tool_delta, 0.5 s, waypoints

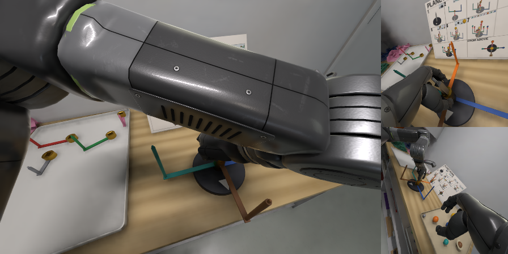R 485 107 114, -25 95 18, -78 -31 55, 42, tips 15 18 124, 24 75 125, 6 75 125, -10 40 66, -21 39 60. L 67 266 184, 14 97 21, 81 1 -59, 42, tips 15 -18 124, 24 -76 125, 6 -75 125, -10 -41 64, -22 -40 57. Base. Head 6 23. Camera 1118, -3 70 71, 100 4 0

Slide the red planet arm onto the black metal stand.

R500500500500500500499t500500500i500500500m500500500r500500501l500500500 L512471406499498501501t500500500i500501500m500499500r500500501l501501502 B500500500
